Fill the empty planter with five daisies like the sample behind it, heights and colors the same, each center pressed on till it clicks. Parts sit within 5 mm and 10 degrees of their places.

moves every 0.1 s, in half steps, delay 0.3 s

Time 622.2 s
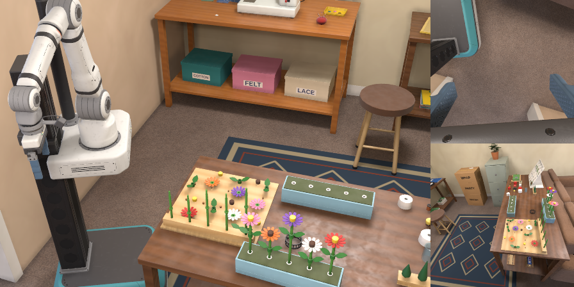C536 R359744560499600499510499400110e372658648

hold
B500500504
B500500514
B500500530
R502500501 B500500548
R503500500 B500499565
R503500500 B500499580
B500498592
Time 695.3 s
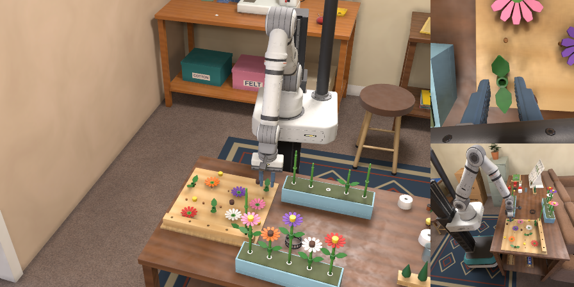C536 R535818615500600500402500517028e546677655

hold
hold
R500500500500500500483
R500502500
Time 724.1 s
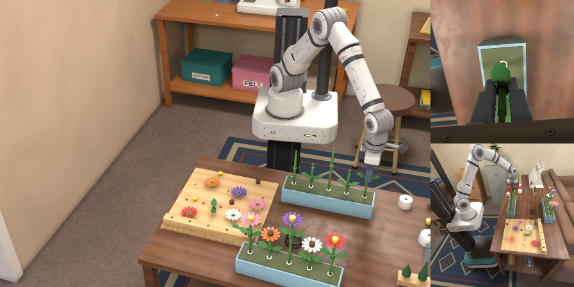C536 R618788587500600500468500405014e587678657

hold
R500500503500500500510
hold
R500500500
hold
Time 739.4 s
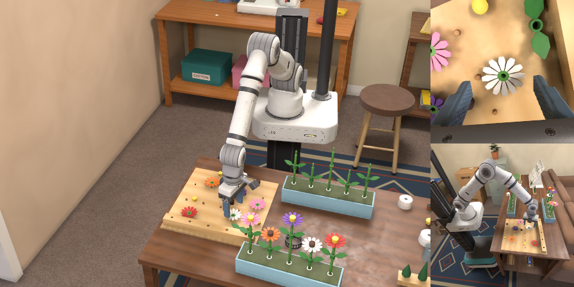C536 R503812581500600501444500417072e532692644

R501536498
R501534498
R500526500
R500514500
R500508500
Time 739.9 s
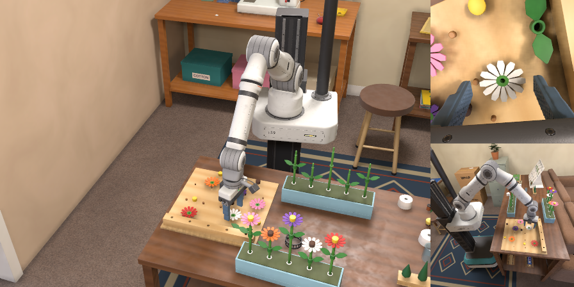C536 R504818580500600501444500417072e531696641

hold
R500504500500500500484
hold
hold
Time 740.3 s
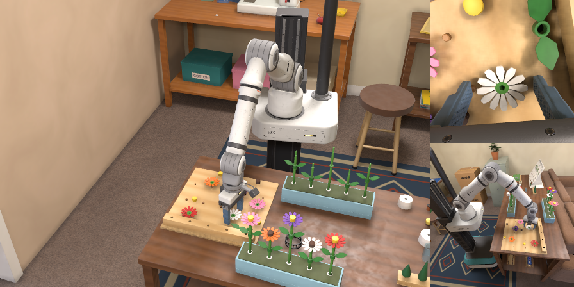C536 R503820580500600501444501417072e530697640

hold
hold
hold
hold
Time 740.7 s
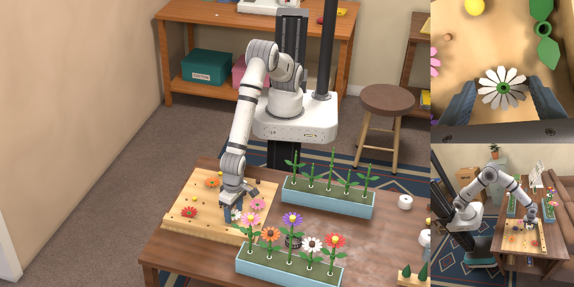C536 R504820580500600501444501417058e530697640

hold
R501482498
R510458497
R538438494497498500500
R569432489497496500500
R589436485500494500500
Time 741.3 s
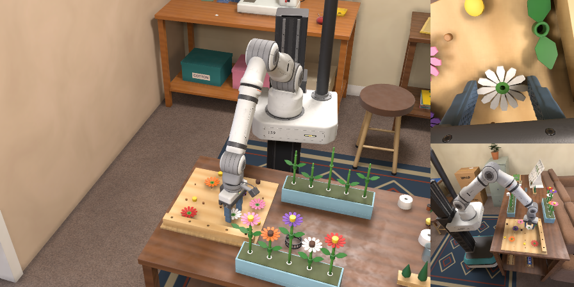C536 R504816580500600501444501417058e531694642

R599444485502492501500
R601450487500492500500
R604452489500492500500
R604452492501492498500
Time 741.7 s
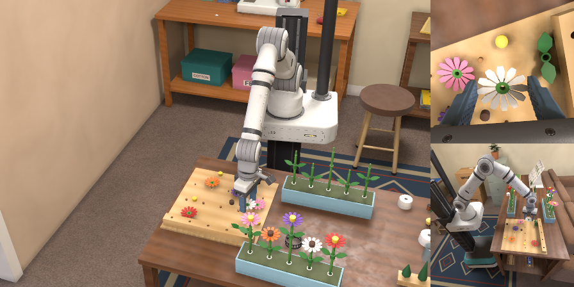C536 R521803577499600500448500415058e542686646

R605452495501492498500
R604452496500494500500
R603452501500494500500
R604452506501492498500
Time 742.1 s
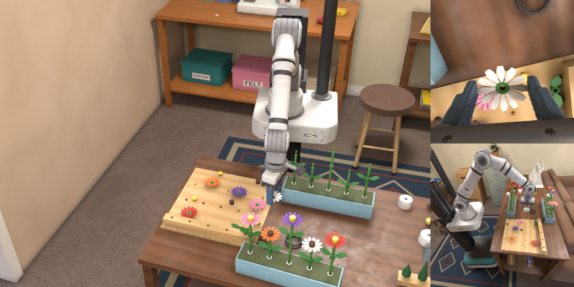C536 R543793575499600500453500412058e553680649

R603452511500492497500
R602452515498492499500
R603454521500492500500
R603454523500492500500
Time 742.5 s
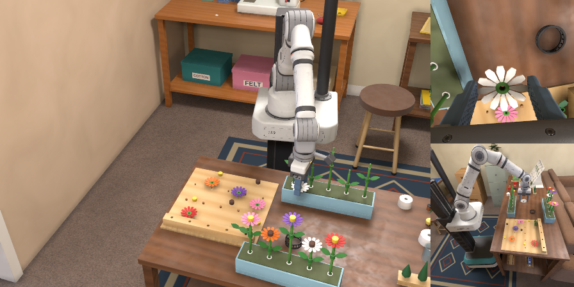C536 R564783576500600500457500410058e563676655

R600454524501492498500
R593460523501492498500
R583472520501492498500
R561490516500494500500
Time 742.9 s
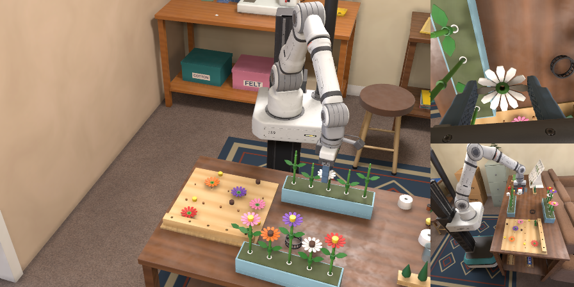C536 R585773580499600500462500407058e572672661

R537502511500496500500
R518510506
R509512502
hold
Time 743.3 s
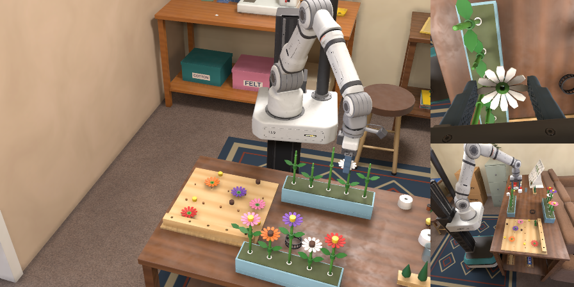C536 R599770584499600500467500406058e577671664

hold
hold
R503504515
R508508529
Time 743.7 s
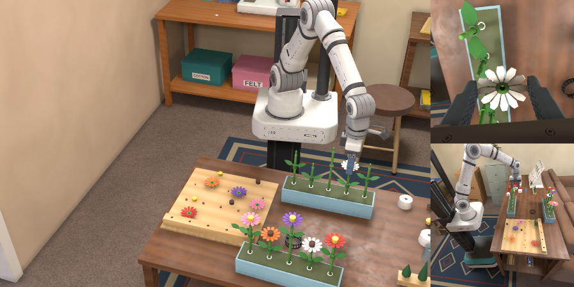C536 R600771584500600500467500406058e577671663

R512514540
R512522540
R508526529
R505526514
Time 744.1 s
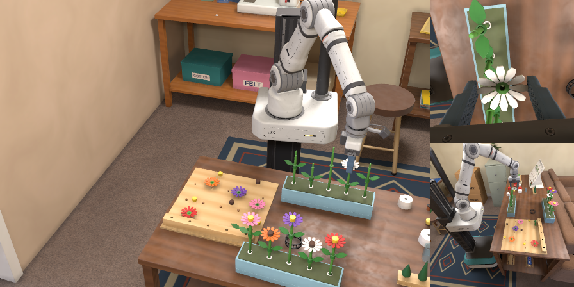C536 R601773589500600500467500406058e578670666

R502524504
R502524501
R500522500
R500524500
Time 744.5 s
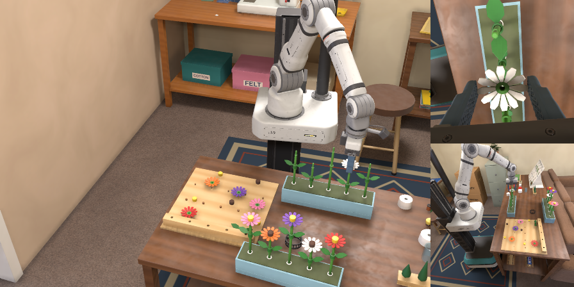C536 R603778593500600500467500406058e578670667

R500520500
R499516502
R499508502
hold
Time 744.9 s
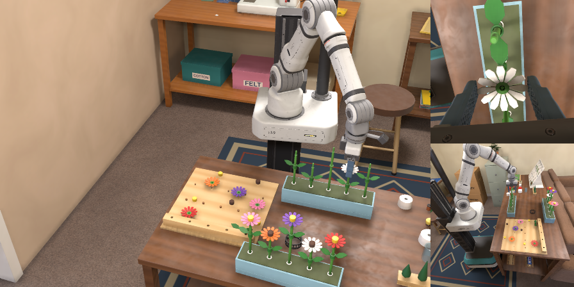C536 R603783593500600500467500406058e579671664

hold
R500500500500500500510
hold
hold
hold
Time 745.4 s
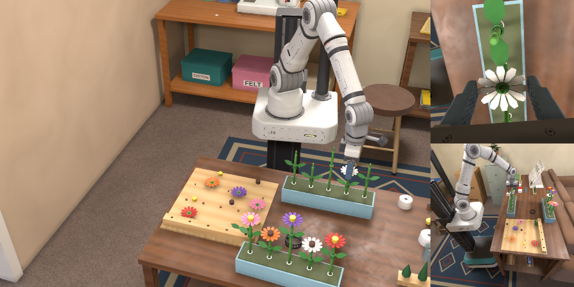C536 R603784593500600500467500406058e579671664

hold
hold
R500480503
R500462510500500500463
